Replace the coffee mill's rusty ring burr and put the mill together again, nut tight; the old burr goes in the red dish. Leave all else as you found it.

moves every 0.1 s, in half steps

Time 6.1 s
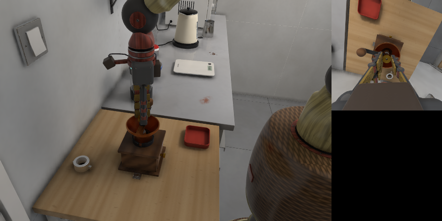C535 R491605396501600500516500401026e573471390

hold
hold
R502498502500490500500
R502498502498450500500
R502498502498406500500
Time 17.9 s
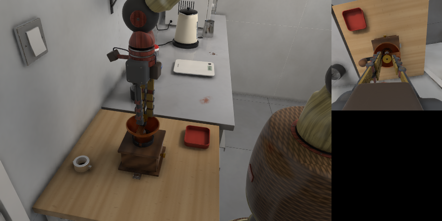C535 R490604396500600500465500406034e574471390

R502496502500594500500
R504496502500614500500
R504496502502618500500
R502496500502620500500
R500496500502620500500
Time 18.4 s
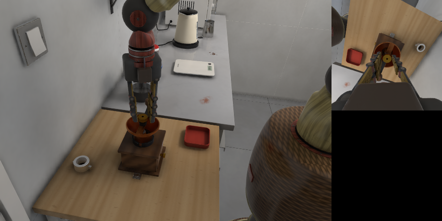C535 R491604396500600500403500475034e574471390

R502498502500618500500
R504498502500618500500
R504496502502620500500
R502496502502618500500
R502496502500618500500
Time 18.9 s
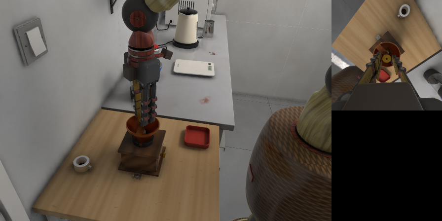C535 R490604396501600500445500583034e574471390

R502498502500620500500
R502498502502618500500
R502496500502618500500
R504496500500618500500
R504496502500618502500
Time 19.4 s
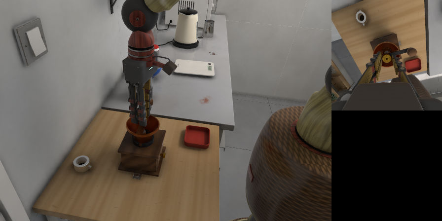C535 R490604396501600500551500586034e574472390

R504498502502620500500
R502498502500620500500
R502498502500618500500
R502496502502618500500
R504496500502618500500
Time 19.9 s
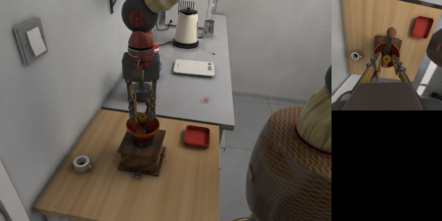C535 R490604396501600500600499502034e574472390

R504496500500618500500
R504498502500620500500
R502498502502620500500
R502498502502618500500
R502496502502610502500
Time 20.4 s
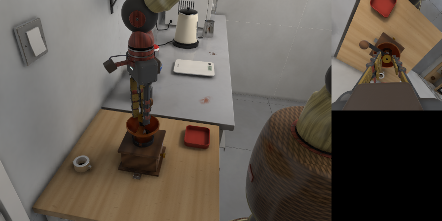C535 R490604396501600500545500411034e574472390

R502496502500568502500
R504496500500524500500
hold
R502498502
hold
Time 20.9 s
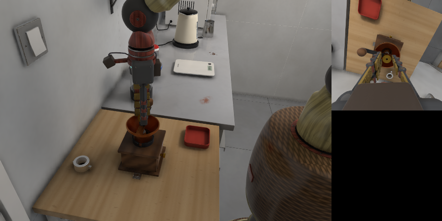C535 R491604396501600500516500401034e574472390

hold
R502496502500500500482
hold
hold
hold
hold
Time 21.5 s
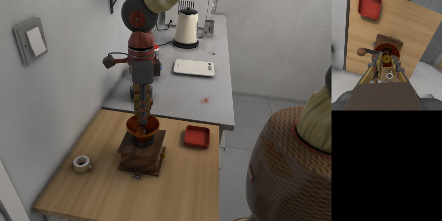C535 R490604396501600500516500401027e574472390

hold
hold
hold
R502496502500472502500
R502496502498426502500
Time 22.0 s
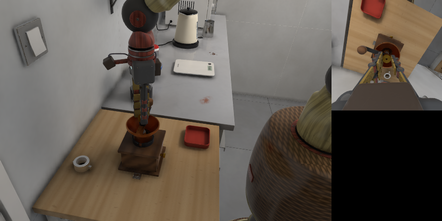C535 R490604396501600500524500403026e574472390

R502496502498394500500
R502496502498382500500
R502496502498380500500
R502496502498382500500
R502496502498382500500
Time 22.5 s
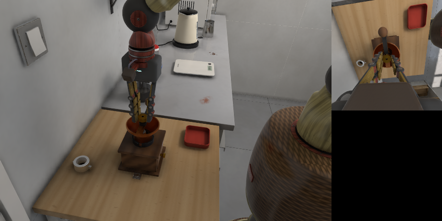C535 R490604396500600500599500485026e574472390

R502496502498380500500
R502496502498380500500
R504496502500382500500
R504496502500382500500
R504496502500380500500
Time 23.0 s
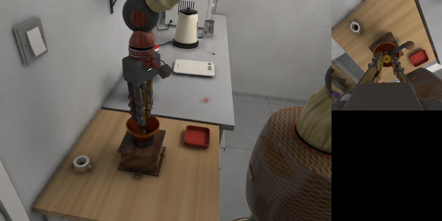C535 R490604396500600500556500583026e575472390

R504496502498380498500
R504496502498382498500
R504496502498382500500
R504496502498380500500
R504496502498380500500
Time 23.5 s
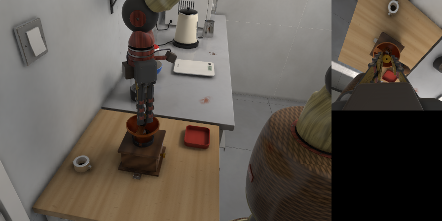C535 R490604396500600500460500591026e574472390

R504496502498382500500
R504496502498382500500
R504496502500382500500
R504496502500382498500
R504496502500380498500
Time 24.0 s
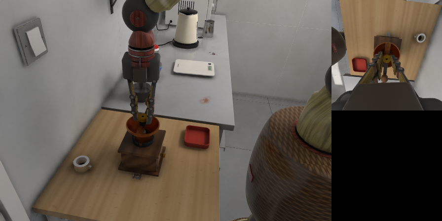C535 R490604396500600500400500504026e575472390

R504496502500380500500
R504496504500382500500
R504496504500382500500
R504496504498380500500
R504496504498408500500
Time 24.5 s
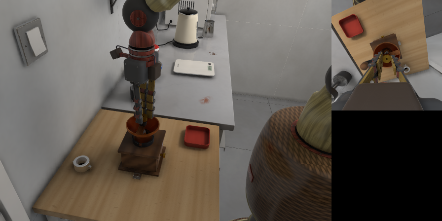C535 R490604396500600500462500408026e575472390

R504496502500456500500
hold
hold
R502496504500500500510
R502496504500500500508
hold
